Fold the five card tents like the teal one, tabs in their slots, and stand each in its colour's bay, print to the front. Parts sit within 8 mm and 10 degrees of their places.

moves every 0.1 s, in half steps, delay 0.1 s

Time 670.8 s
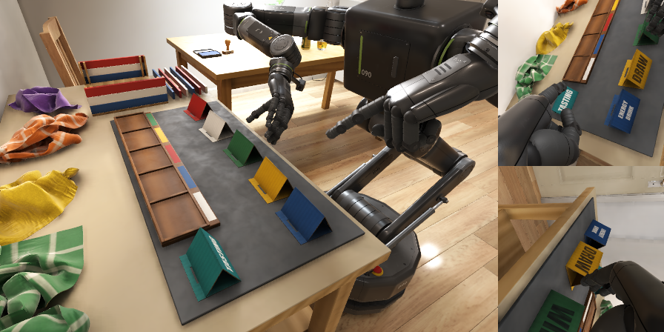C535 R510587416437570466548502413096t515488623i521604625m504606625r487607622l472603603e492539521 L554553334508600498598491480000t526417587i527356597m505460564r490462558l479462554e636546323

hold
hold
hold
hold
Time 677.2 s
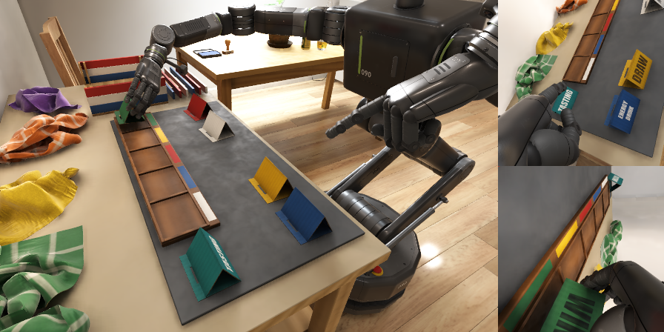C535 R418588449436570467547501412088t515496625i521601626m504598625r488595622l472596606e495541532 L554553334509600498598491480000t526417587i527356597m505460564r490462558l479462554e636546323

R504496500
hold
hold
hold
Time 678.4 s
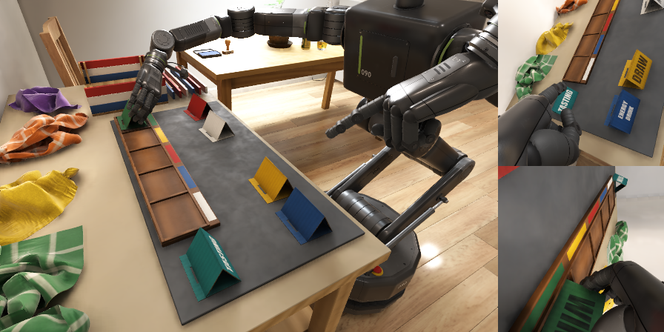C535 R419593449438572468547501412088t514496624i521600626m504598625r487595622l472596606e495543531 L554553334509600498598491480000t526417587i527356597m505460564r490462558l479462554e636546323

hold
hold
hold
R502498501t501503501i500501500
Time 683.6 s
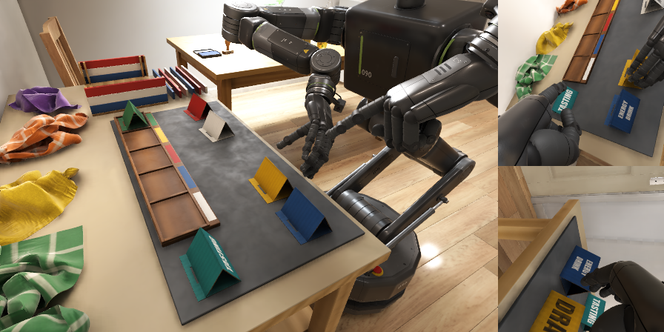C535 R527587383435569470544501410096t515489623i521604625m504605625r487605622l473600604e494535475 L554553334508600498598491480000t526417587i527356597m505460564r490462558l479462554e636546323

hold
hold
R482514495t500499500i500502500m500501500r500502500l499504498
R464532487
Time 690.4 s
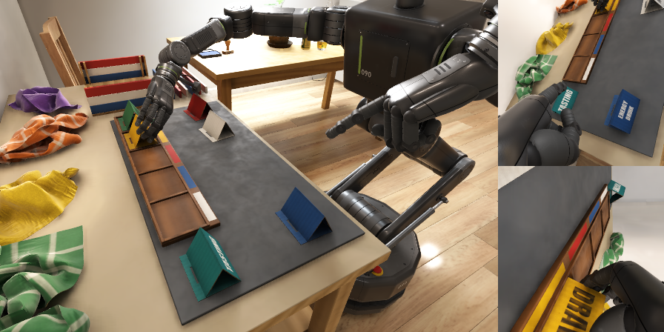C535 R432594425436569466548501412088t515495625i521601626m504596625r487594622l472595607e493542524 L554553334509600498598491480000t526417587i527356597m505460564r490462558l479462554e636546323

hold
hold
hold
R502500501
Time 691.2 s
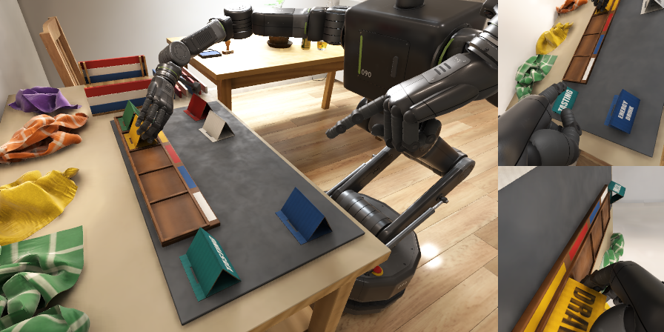C535 R432594425436569466547501412088t515495625i521601626m504596625r487594622l472595607e493542523 L554553334509600498598491480000t526417587i527356597m505460564r490462558l479462554e636546323

R502496501t501500500i501500500
Rt500499500i500501500m500501500r500501500l500501500
Rt500499500i500502499m500502500r500502500l500502499
R502494501t500499500m500503500r500503500l500503499
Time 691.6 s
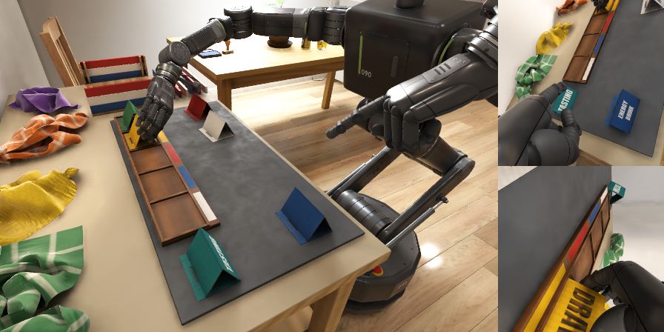C535 R432594425436569466548501412091t515493624i521601626m504597625r487595622l472595607e493542523 L554553334509600498598491480000t526417587i527356597m505460564r490462558l479462554e636546323

Rt500498500m500504500r500504500l500504498
R503492499t500497500i500502500m500506500r500507500l500506497
Rt500497499i500503499m500506500r500508500l500506497
R503494499i500501500m500504500
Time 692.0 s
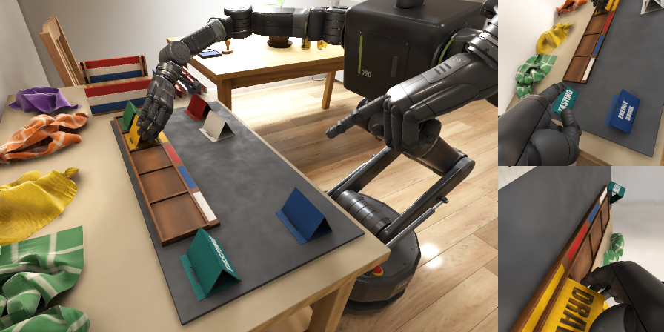C535 R432593425436569466548501412096t515490624i521604625m504604625r487603622l472602604e493541523 L554553334508600498598491480000t526417587i527356597m505460564r490462558l479462554e636546323

R503494499
R506490501
R511486504
R519478506
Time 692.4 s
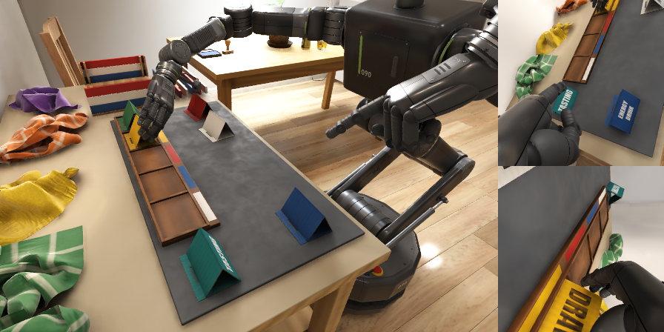C535 R434591425436569466548501412096t515490623i521604625m504605625r487605622l472603603e493540524 L554553334509600498598491480000t526417587i527356597m505460564r490462558l479462554e636546323

R530472507i500501500e505468516
R542460519
R552454533
R559456560500498500500
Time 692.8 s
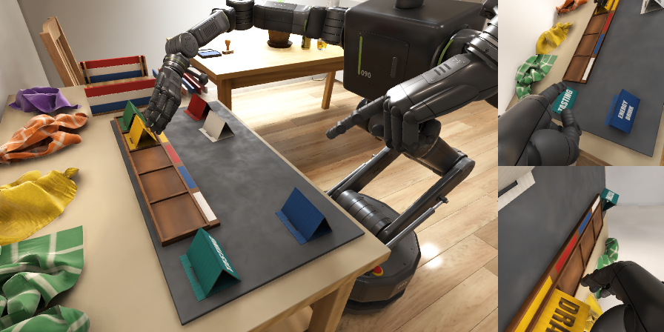C535 R440585428436569466547501412096t515490623i521603625m504605625r487605622l472603603e495533530 L554553334509600498598491480000t526417587i527356597m505460564r490462558l479462554e636546323

R564470583501494498500
R564484599501492498500e554504601
R561488602500492500500
R561490602500492500500
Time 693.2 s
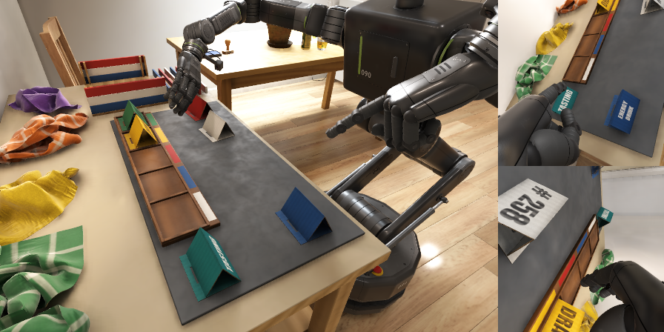C535 R454581447437569464551501414096t515490623i521603625m504605625r487605622l472603603e505533549 L554553334508600498598491480000t526417587i527356597m505460564r490462558l479462554e636546323

R561492604500492500500
R562494603501490498500
R560500602501492498500
R557516595501494498500
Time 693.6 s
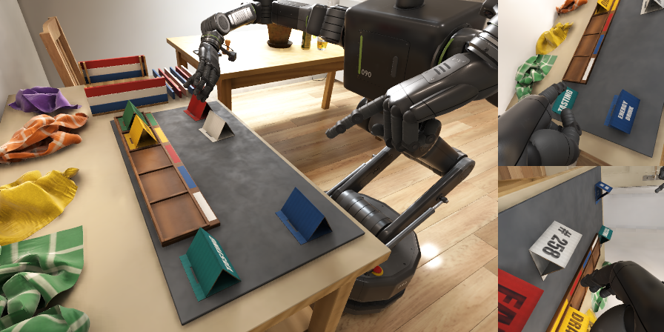C535 R466580467440569460556501417096t515490623i521603625m504605625r487605622l472603603e521538566 L554553334509600498598491480000t526417587i527356597m505460564r490462558l479462554e636546323

R550534584500496500500
R538538564
R525532541
R512516520
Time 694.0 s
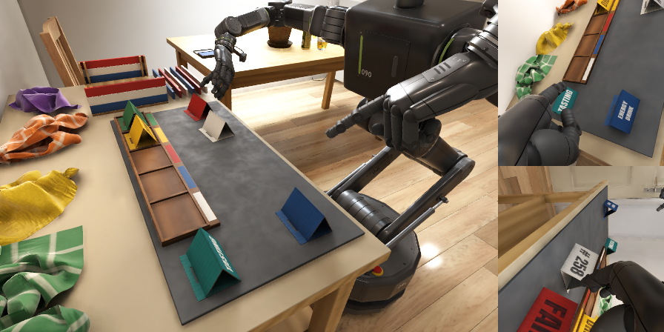C535 R472587478440569459557501418096t515490623i521603625m504605625r487605622l472603603e533542574 L554553334509600498598491480000t526417587i527356597m505460564r490462558l479462554e636546323

hold
hold
hold
hold
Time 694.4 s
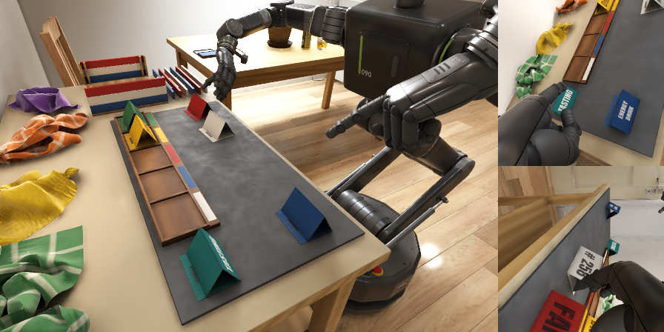C535 R472587478440569460557501418096t515490623i521603625m504605625r487605622l472603603e534542575 L554553334509600498598491480000t526417587i527356597m505460564r490462558l479462554e636546323

hold
hold
R501496498
hold
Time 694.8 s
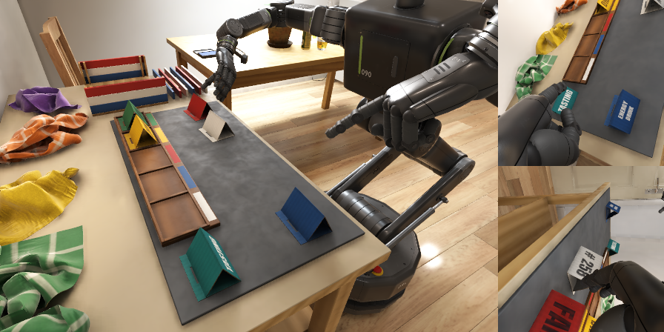C535 R472587478440569460557501418096t515490623i521603625m504605625r487605622l472603603e534542574 L554553334509600498598491480000t526417587i527356597m505460564r490462558l479462554e636546323

hold
hold
R484516491t500499500r501501500l500501500
R468532480500498500500t500498500i500503499m500502500r501502500l500501499
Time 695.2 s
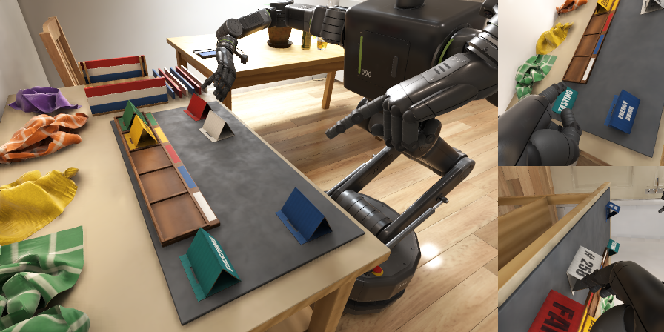C535 R471588477440569460557501418096t515489623i521603625m504605625r487605622l472603603e533542574 L554553334508600498598491480000t526417587i527356597m505460564r490462558l479462554e636546323

R463540475
R469534478r500501500l500502499
R481522485
R490514492
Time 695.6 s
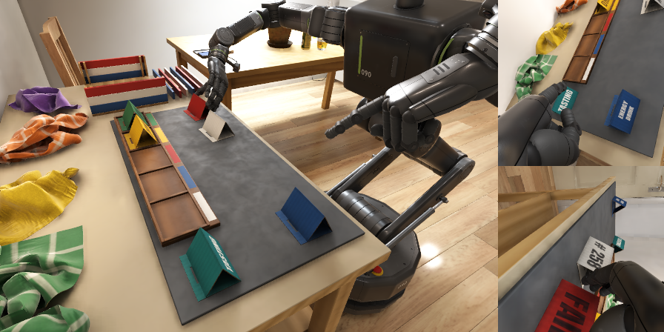C535 R465595473441570459558501418096t515488623i521606624m504606625r488607622l472604603e525541569 L554553334509600498598491480000t526417587i527356597m505460564r490462558l479462554e636546323

hold
R500500500
hold
hold
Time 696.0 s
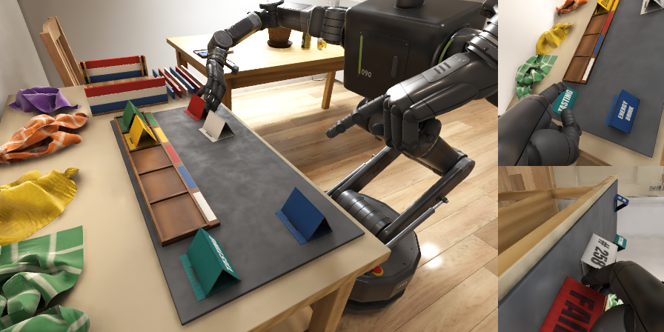C535 R464596473441570459558501418096t515488623i521606624m504607625r488607622l472604602e524541568 L554553334509600498598491480000t526417587i527356597m505460564r490462558l479462554e636546323

Rt500510502i500495502m500494500r500495500l500496502
Ri500490502m500489500r500490500l500493504
Ri500490501
Rt500505501i500500501m500501500r500496500l500498501
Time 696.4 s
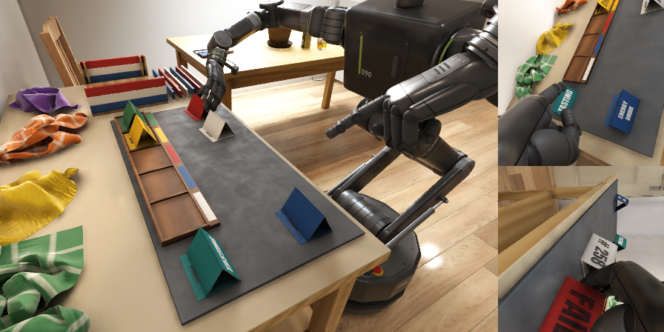C535 R464596472441570459558501418087t515495624i521598625m504597625r488597622l472598606e524541568 L554553334509600498598491480000t526417587i527356597m505460564r490462558l479462554e636546323

Ri500504500
Rt500507501i500501501m500502500r500499500l500499500
Rt500504500i500496501r500498500l500499500
hold
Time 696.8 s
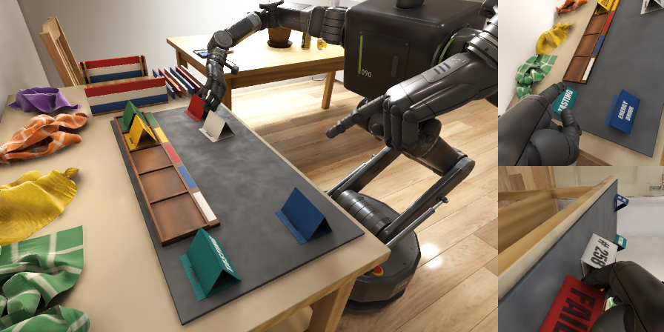C535 R464596472441570459558501418088t515499625i521603625m504600625r488597622l473594607e524541568 L554553334509600498598491480000t526417587i527356597m505460564r490462558l479462554e636546323

Ri500496501
Ri500497501
hold
R502496501
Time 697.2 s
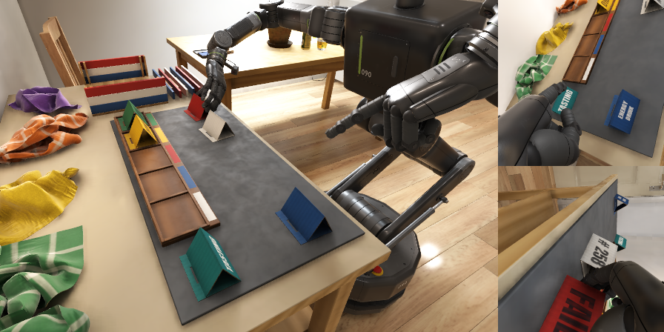C535 R464596473441570459558501418088t515498625i521602625m504600625r488596622l473593608e524541568 L554553334509600498598491480000t526417587i527356597m505460564r490462558l479462554e636546323

R502490501
R500480500
R495466497
R487458491500502500500
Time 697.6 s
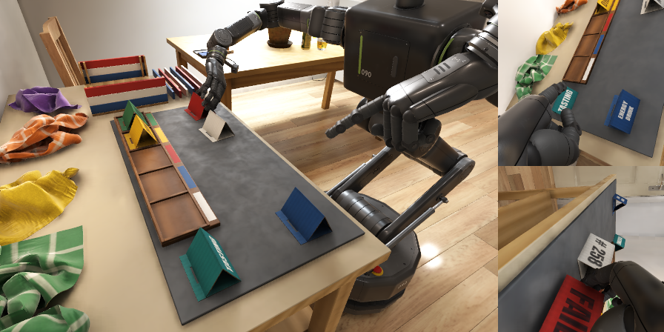C535 R464592472441569459558501418088t515498625i521601626m504600625r488596622l473593608e524541569 L554553334509600498598491480000t526417587i527356597m505460564r490462558l479462554e636546323

R465464476500504500500
R446480457500508500500e447482459
R440492431500510500500e431478439
R453496410499510502500e430474432
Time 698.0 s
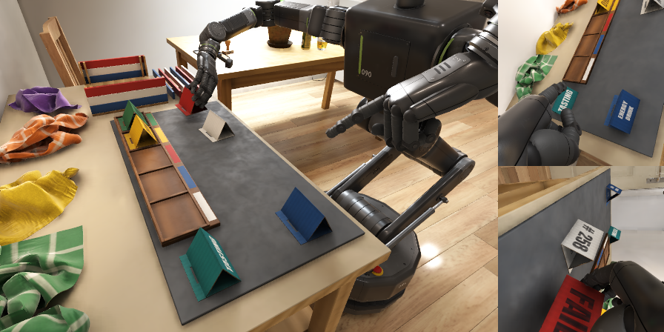C535 R453588462439570462553501415088t515498625i521601626m504600625r488596622l473593608e516538562 L554553334509600498598491480000t526417587i527356597m505460564r490462558l479462554e636546323

R488498397499508502500e437474431
R519498394e446466432
R538496389500504500500e448456424
R543496389500504500500e452448417
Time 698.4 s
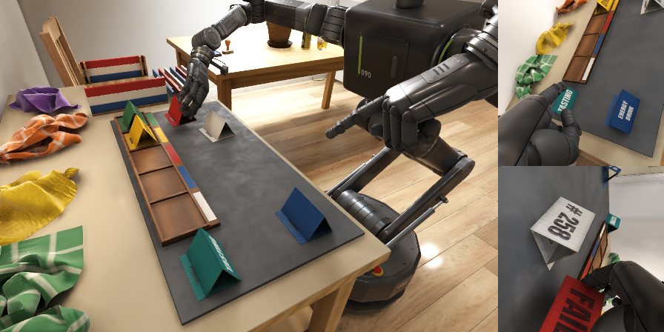C535 R455588444438569464551501414088t515498625i521601626m504600625r488596622l473593608e504531548 L554553334509600498598491480000t526417587i527356597m505460564r490462558l479462554e636546323

R542498391500504500500e455456411
R542496391500504500500e458480411
R534500389500504500500t501503501i499497501e459508409
R517496391e464518412
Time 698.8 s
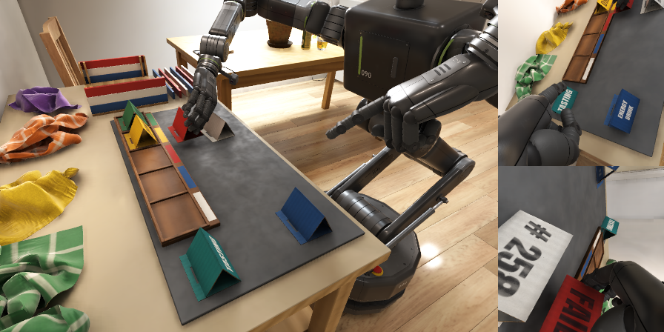C535 R463588420437570467548502412088t515498625i521602626m504600625r488596622l473593608e496527531 L554553334509600498598491480000t526417587i527356597m505460564r490462558l479462554e636547323

R481496405497504501500e472500405
R447498418e478494403
R418498437
R418498450
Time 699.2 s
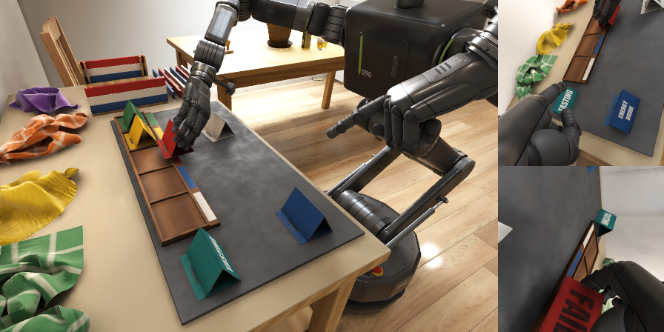C535 R452589404436570467547502412089t516497625i521602626m504600625r488596622l473593608e491527513 L554553334509600498598491480000t526417587i527356597m505460564r490462558l479462554e636546323

R435496469
R460496482
R481496494
hold
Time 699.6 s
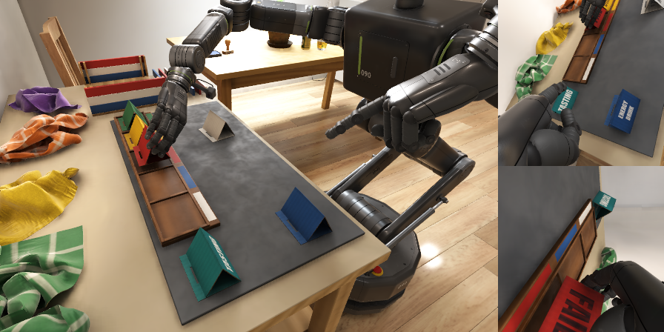C535 R445588401436569467547501412089t516497625i520602626m504600625r488596622l473593608e490533507 L554553334508600498598491480000t526417587i527356597m505460564r490462558l479462554e636546323

hold
hold
hold
hold
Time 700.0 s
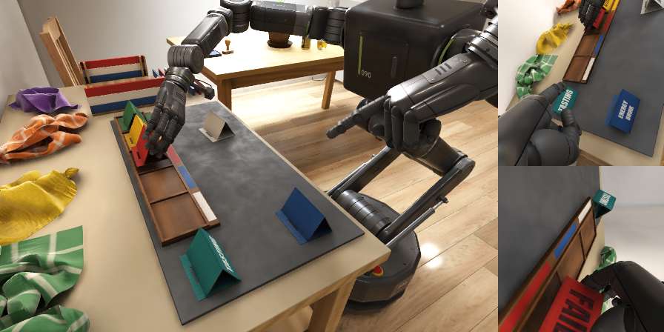C535 R445588400436569467547501412089t516497625i520602626m504600625r488596622l473593608e490534507 L554553334508600498598491480000t526417587i527356597m505460564r490462558l479462554e636546323

hold
hold
R500506504500498500500
R501516507500494500500
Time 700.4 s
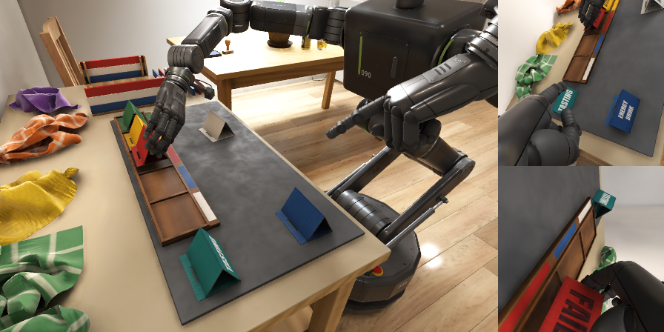C535 R445588400436569467547501412089t516497625i520602626m504600625r488596622l473593608e490534507 L554553334508600498598491480000t526417587i527356597m505460564r490462558l479462554e636546323

R501522507t499504500i500497501
R502520505
R501514503
R502510501
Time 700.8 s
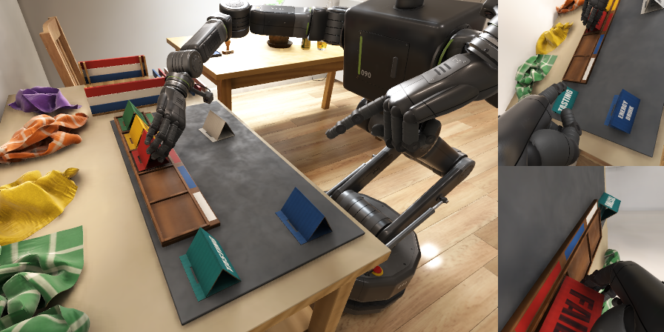C535 R445593401437569465549501413088t515498624i521602626m504600625r488596622l473593608e490538508 L554553334509600498598491480000t526417587i527356597m505460564r490462558l479462554e636546323

hold
hold
hold
hold
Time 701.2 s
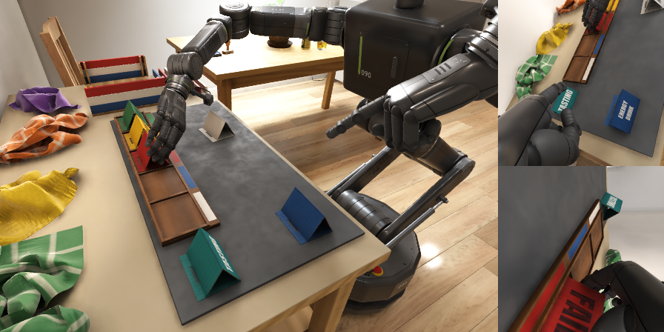C535 R445593401437569465549501413088t514497624i521601626m504600625r488596622l473593608e490538508 L554553334508600498598491480000t526417587i527356597m505460564r490462558l479462554e636546323

hold
R502500501
hold
hold
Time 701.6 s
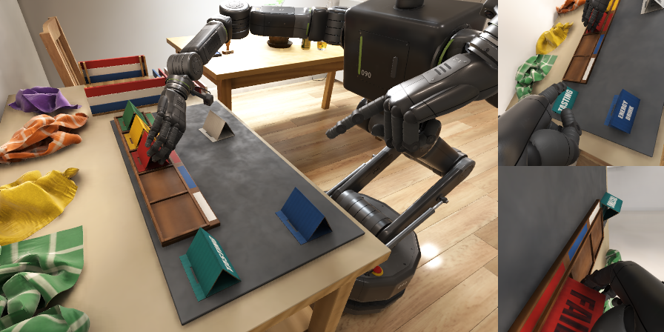C535 R445593401437569465549501413088t514497624i520601626m504600625r488596622l473593608e490539507 L554553334509600498598491480000t526417587i527356597m505460564r490462558l479462554e636546323

hold
Rt501502500i500498500l500502499
R501496503t500501500i500501500l500501500
Rt500499500m500501500r500501500
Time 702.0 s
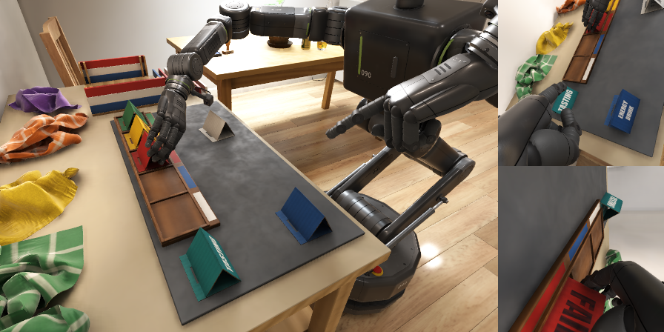C535 R445593401437569465549501413089t515496624i520601626m504600625r488596622l473592608e490539507 L554553334509600498598491480000t526417587i527356597m505460564r490462558l479462554e636546323

R501494503t500499500i500502499m500502500r500502500l500503499
R502494501t500498500m500503500r500503500l500503499
R503494499t500498500m500504500r500504500l500503499e501492494
R504494497t500497500i500503499r500504500l500503499
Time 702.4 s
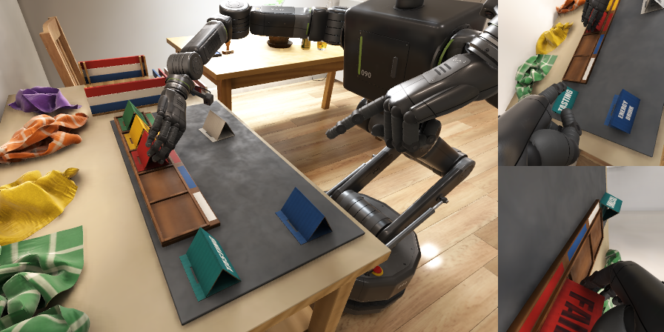C535 R445593401437569465549501413093t514493624i520600626m504603626r488599622l473596607e490538507 L554553334508600498598491480000t526417587i527356597m505460564r490462558l479462554e636546323

R504494497t500498500i500504499
R504494497i500505498
R503494499t500499500r500502500l500501499
R506490501t500498500r500503500l499503499
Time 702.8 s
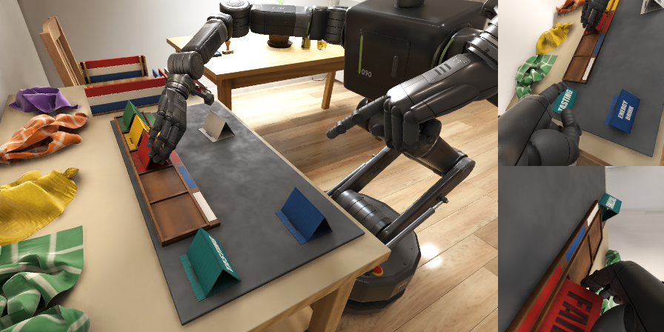C535 R445592400437569465549501413096t514490624i520601626m504604626r488602622l473597606e490537507 L554553334509600498598491480000t526417587i527356597m505460564r490462558l479462554e636546323

R513488505t501498500i501504499r500503500l499507497
R521478507i501504499l499505498
R529472509i501503499l500503498
R544458511r500501500
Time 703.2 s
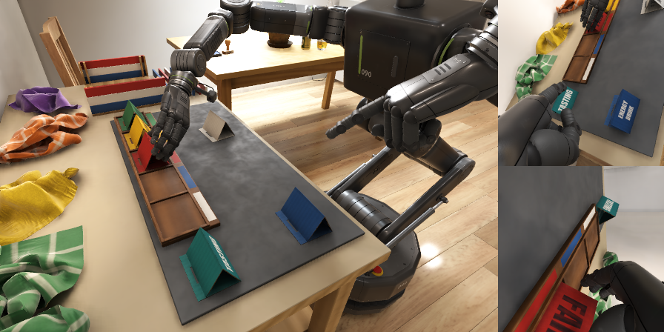C535 R449589401437569465549501413096t515489623i521604625m504604626r488604622l472603603e490532508 L554553334509600498598491480000t526417587i527356597m505460564r490462558l479462554e636546323

R561454513
R580458496l500500501e510442503
R592476473501502498500l500499501e505464482
R602490451l500500501e497498464
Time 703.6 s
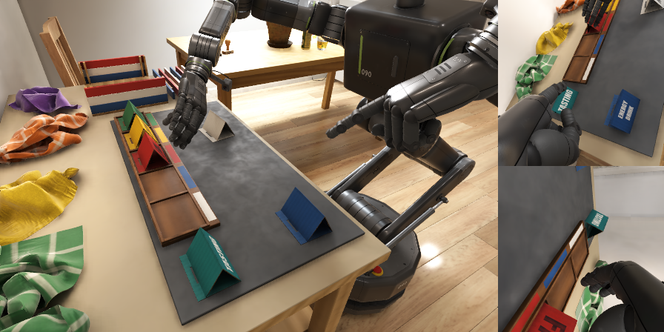C535 R465582398437569466549502413096t515489623i521604625m504604626r488605622l472603603e492522509 L554553334509600498598491480000t526417587i527356597m505460564r490462558l479462554e636546323

R606492444
R607494442500502500500
R606490444499504502500
R606492444
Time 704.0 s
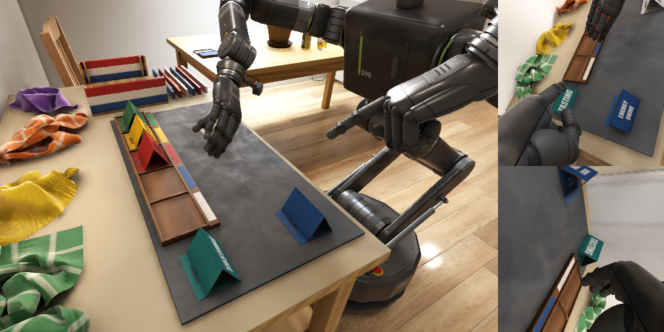C535 R483581388436569467548502412096t515489623i521604625m504604626r488605622l472602604e491527500 L554553334509600498598491480000t526417587i527356597m505460564r490462558l479462554e636546323

R606492444498502499500
R607494442498502499500e510508414
R609494443
R610494442500502500500
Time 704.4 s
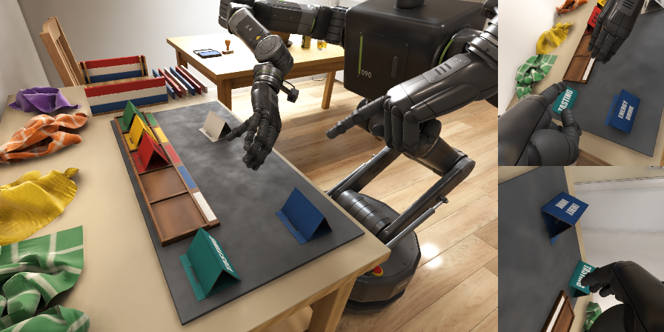C535 R506580376436569468546501411096t515489623i521604625m504604626r488605622l472602604e492529484 L554553334508600498598491480000t526417587i527356597m505460564r490462558l479462554e636546323

R609494443500502500500
R606494444e537502399
R605496446500502500500e547498398
R600512447e549512403
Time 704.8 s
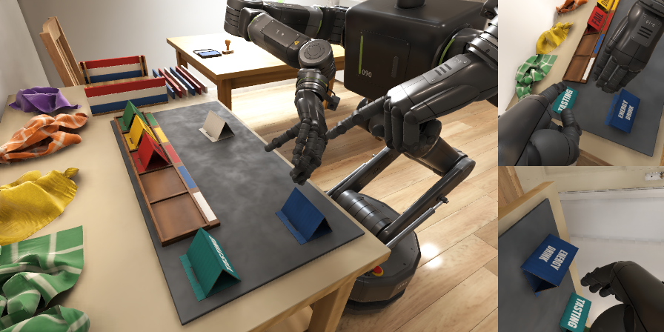C535 R527580364435570469545502411096t515489623i521604625m504604626r488605622l472602604e499530465 L554553334509600498598491480000t526417587i527356597m505460564r490462558l479462554e636546323

R594530449e548552412
R573540463e537580436
R550532475e528580458
R524520490e515552481
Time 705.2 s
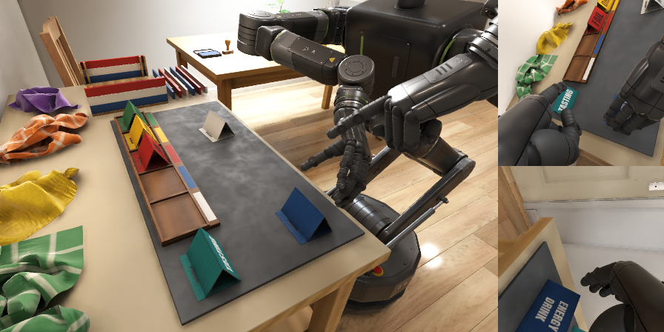C535 R539586357435570469544502410096t515489623i521604625m504604626r488605622l472602604e507541452 L554553334508600498598491480000t526417587i527356597m505460564r490462558l479462554e636546323

hold
R502498501
hold
hold
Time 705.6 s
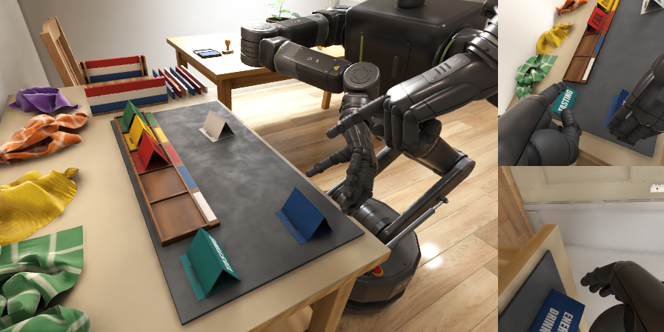C535 R540587357435570469545502411096t515489623i521604625m504604626r488605622l472602604e507544451 L554553334508600498598491480000t526417587i527356597m505460564r490462558l479462554e636546323

R485516494500502500500t500499500i500502500m500502500r500501500l499503499e501536503
R469532485e503568506
R461542483e504578509
R467532486e503550506
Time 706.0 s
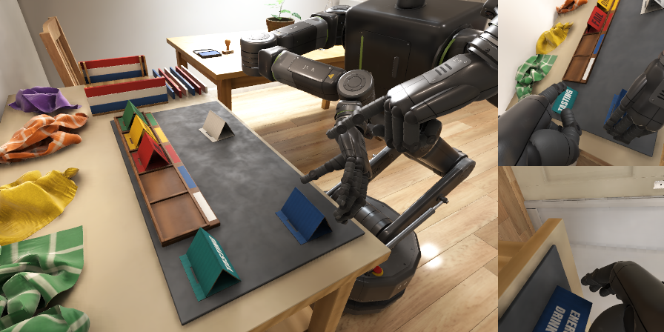C535 R535593354435570470544502410096t515488623i521604625m504606626r488606622l472604602e508554452 L554553334509600498598491480000t526417587i527356597m505460564r490462558l479462554e636546323

R478522490497500501500e503524504
R487512495e502510501
hold
hold
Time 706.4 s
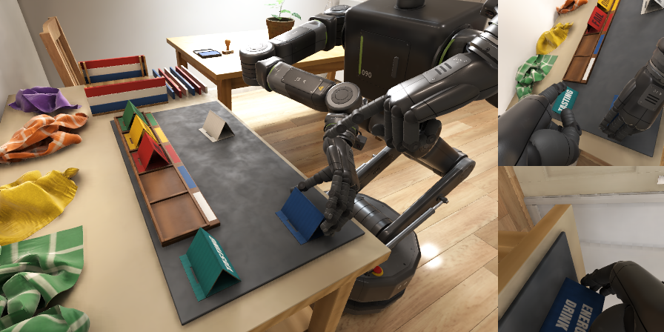C535 R532596352435569469544501410096t515488623i521604625m504606626r488606622l471604602e508557453 L554553334508600498598491480000t526417587i527356597m505460564r490462558l479462554e636546323

hold
hold
hold
R501496503
